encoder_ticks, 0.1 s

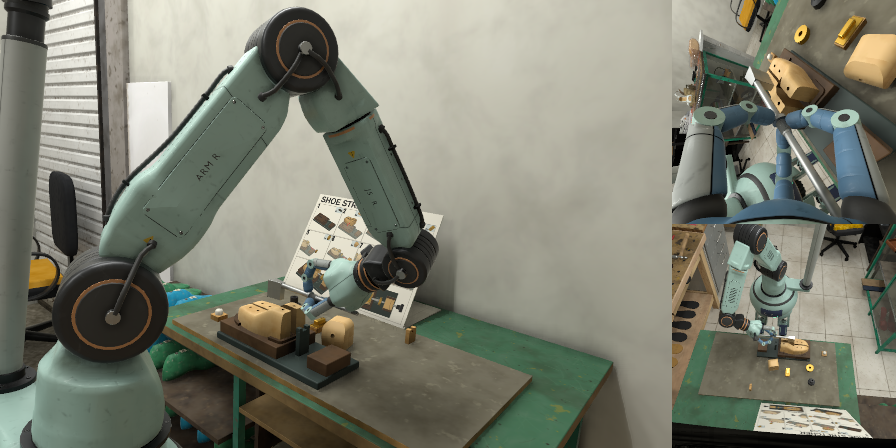R joints 24 23 120 56 76 27, 365 41 143, 0 85 -52, 0 -52 -85, 11, tips 0 -20 132, 9 6 133, -9 5 132. Torso joints 283. Base. Camera -269 -555 465, 75 64 -20, 66 -75 5
2326,2311,3416,2687,2912,2350,11,0,-20,132,9,6,133,-9,5,132,283,0,0,2048

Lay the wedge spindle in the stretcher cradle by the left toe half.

2327,2314,3429,2699,2895,2313,0,0,-13,128,1,-2,126,-1,0,126,283,0,0,2048
